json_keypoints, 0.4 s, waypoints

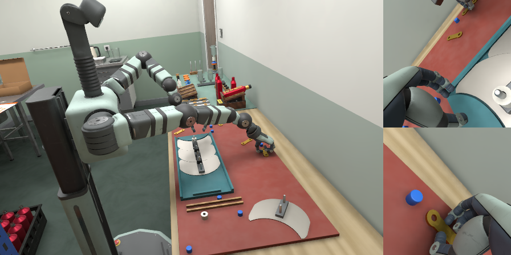R 715 -93 809, 0 0 -100, 95 -32 0, 7, tips 15 24 90, 15 51 91, 5 37 61, -8 34 54. L 483 159 872, 1 -2 -100, -98 18 -2, 35, tips 12 -15 105, 20 -63 105, 6 -63 105, -8 -34 54. Base. Camera 181 -954 1434, 21 88 -43, 96 -28 -10
{"right": {"points": [715.2, -92.9, 928.6, 702.0, -88.6, 808.6, 727.8, -97.3, 808.6], "thumb": [14.6, 24.2, 90.2], "index": [15.1, 51.4, 91.3], "middle": [5.2, 36.7, 60.5], "ring": [-8.3, 33.9, 53.9]}, "left": {"points": [481.1, 161.6, 991.6, 455.6, 164.0, 871.2, 509.8, 153.9, 872.1], "thumb": [12.3, -15.4, 104.7], "index": [20.0, -62.9, 105.1], "middle": [5.5, -63.3, 105.3], "ring": [-8.2, -33.8, 54.4]}, "base": [0.0, 0.0, 0.000]}

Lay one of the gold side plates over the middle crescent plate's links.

{"right": {"points": [695.7, -87.9, 949.9, 685.5, -84.9, 830.0, 704.5, -91.2, 829.9], "thumb": [14.4, 27.9, 89.3], "index": [15.4, 46.6, 89.4], "middle": [5.2, 36.7, 56.2], "ring": [-8.3, 33.9, 51.2]}, "left": {"points": [551.2, 234.9, 977.5, 524.4, 239.0, 857.3, 579.1, 228.9, 857.6], "thumb": [12.5, -15.0, 104.7], "index": [20.0, -63.8, 105.5], "middle": [5.5, -63.4, 105.3], "ring": [-8.2, -33.7, 54.9]}, "base": [-0.1, 0.0, 0.000]}
